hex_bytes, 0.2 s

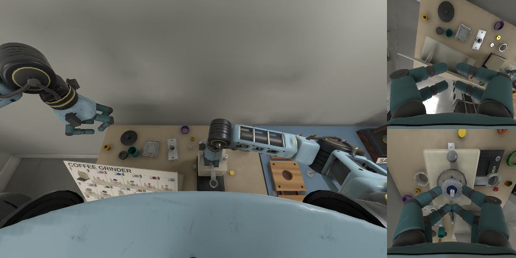R 69 599 185, -4 100 -1, 0 -1 -100, 31, tips 19 -23 131, 19 24 131, -19 8 127, -19 -8 127. L -298 397 215, 0 100 0, 94 0 34, 11, tips 19 14 109, 19 -13 109, -19 -13 109, -19 13 109. Base. Head 0 62. Camera 1524, 0 88 47, 100 0 0

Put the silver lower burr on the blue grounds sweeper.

7F8800837800800800DA6800800800800800800800800800800800800800800800800800800E75800800800800800800800800800800800800800800800800800
